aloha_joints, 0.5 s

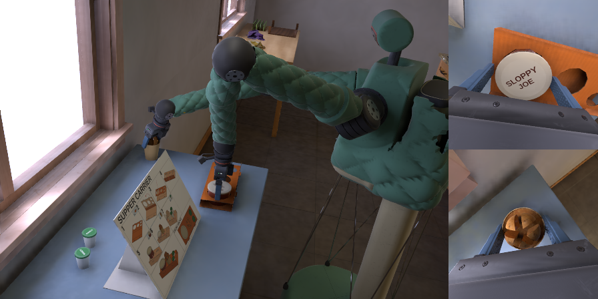R joints 81 -16 -98 47 -116 71 -109, 919 369 82, 40 -1 -92, -4 -100 0, 74. L joints -41 128 -1 134 76 -37 93, 486 429 58, 0 0 -100, 47 -88 0, 110. Torso joints 704. Base. Camera -243 1596 972, 47 -75 -47, -82 -57 10
[-0.718, 2.226, -0.015, 2.334, 1.329, -0.645, 1.630, 1.00, 1.413, -0.279, -1.704, 0.816, -2.023, 1.240, -1.894, 0.67, 0.704, 0.000, 0.000, 0.000]

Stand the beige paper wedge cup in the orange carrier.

[-0.541, 2.259, -0.092, 2.364, 1.504, -0.661, 1.474, 0.93, 1.469, -0.177, -1.670, 1.126, -2.048, 1.366, -1.724, 0.62, 0.704, 0.000, 0.000, 0.000]
